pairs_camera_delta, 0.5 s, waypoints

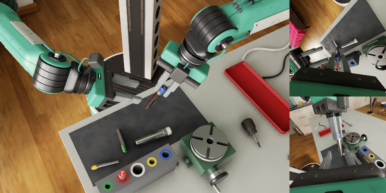R -26 -13 723, 85 19 49, 14 81 -56, 40. L 46 -19 716, -44 56 71, 84 53 10, 17. Camera 785, 0 -57 -82

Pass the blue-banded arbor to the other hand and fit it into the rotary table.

R: position x=-50 y=-10 z=-29 rotation rx=+0.1 ry=+0.0 rz=-0.1 | L: position x=+83 y=+44 z=-21 rotation rx=+2.4 ry=+14.9 rz=-10.3 grip=-17
